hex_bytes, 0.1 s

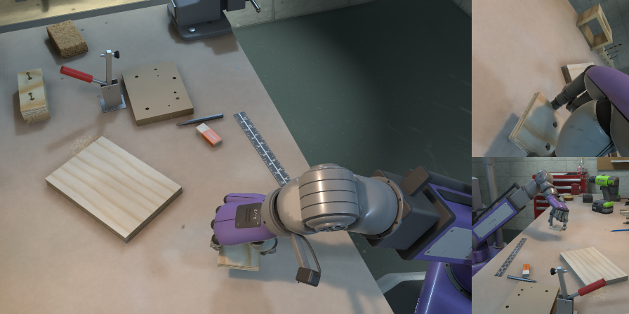R 3 703 458, 3 95 30, -99 0 11, 33, tips 15 10 122, 14 83 123, 7 32 70, -8 29 64, -17 31 57. Camera 761, 0 74 68, 100 0 0

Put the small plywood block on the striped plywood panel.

7E87FB7C5800800800D15800800800800800800800800800800800800800800800
